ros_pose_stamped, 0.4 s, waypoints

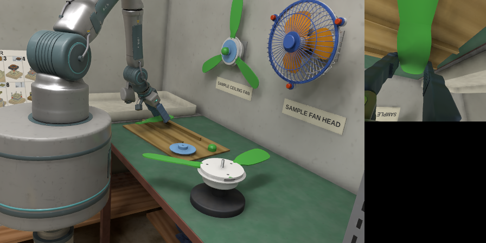R 443 403 60, 52 33 -79, -43 90 9, 57. Camera 35 -916 481, 36 88 -31, 93 -34 10
pose: {position: {x: 0.4426, y: 0.4031, z: 0.0602}, orientation: {x: -0.193, y: 0.925, z: 0.113, w: 0.306}}
gripper: {position: 0.0569}

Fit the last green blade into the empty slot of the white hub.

pose: {position: {x: 0.4744, y: 0.2554, z: 0.1310}, orientation: {x: -0.009, y: 0.943, z: 0.070, w: 0.324}}
gripper: {position: 0.0476}
